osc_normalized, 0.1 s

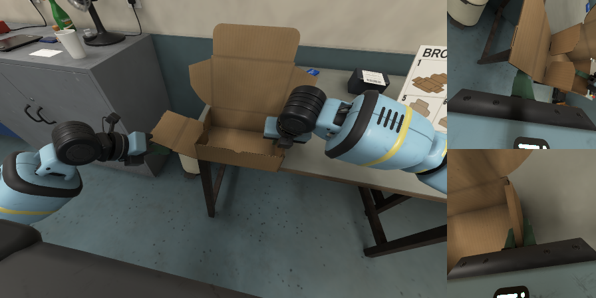R 607 -84 827, 45 0 -89, 1 -100 0, 9. L 503 256 822, 57 -46 -68, 3 -82 58, 0. Base. Head 11 49. Camera 218 15 1212, 64 13 -76, 20 -98 0

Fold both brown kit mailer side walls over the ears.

[0.000, 0.000, 0.000, 0.000, 0.000, 0.000, 0.90, 0.005, -0.055, 0.084, -0.055, 0.013, -0.012, 1.00, 0.000, 0.000, 0.000, 0.000, 0.000]
